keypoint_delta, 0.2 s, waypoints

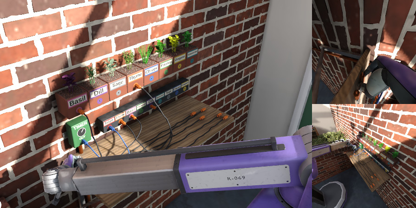R -284 867 894, 63 58 52, -66 4 75, 0, tips 15 36 121, 16 63 122, 6 35 84, -8 31 76, -18 32 68. Base. Camera 878, 0 53 85, 100 0 0

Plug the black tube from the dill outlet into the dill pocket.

R503494503495510495495510495t501507498i501493498m500498496r500499496l502499496
